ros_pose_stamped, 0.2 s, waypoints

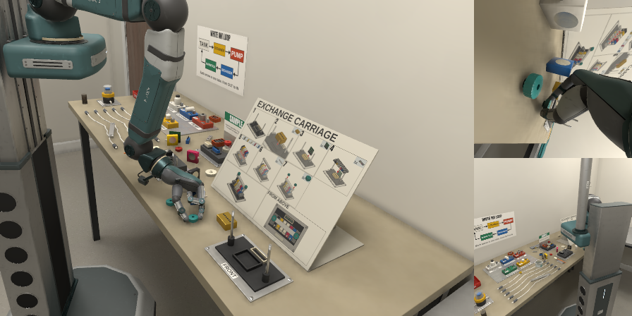R 409 -269 11, 17 -79 -59, 98 22 -1, 12, tips 17 26 125, 16 61 126, 7 45 62. Base. Camera 371 -1049 541, 16 89 -42, 99 -14 7
pose: {position: {x: 0.4093, y: -0.2694, z: 0.0111}, orientation: {x: 0.557, y: 0.698, z: -0.284, w: 0.349}}
gripper: {position: 0.0123}
thumb: {thumb_x: 0.0165, thumb_y: 0.0261, thumb_z: 0.1245}
index: {index_x: 0.0159, index_y: 0.0613, index_z: 0.1260}
middle: {middle_x: 0.0068, middle_y: 0.0455, middle_z: 0.0625}
base: {forward: 0.0000, left: 0.0000, turn_left: 0.000}

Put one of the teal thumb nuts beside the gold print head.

pose: {position: {x: 0.4094, y: -0.2695, z: 0.0083}, orientation: {x: 0.556, y: 0.699, z: -0.283, w: 0.349}}
gripper: {position: 0.0000}
thumb: {thumb_x: 0.0169, thumb_y: 0.0357, thumb_z: 0.1224}
index: {index_x: 0.0163, index_y: 0.0525, index_z: 0.1237}
middle: {middle_x: 0.0068, middle_y: 0.0449, middle_z: 0.0630}
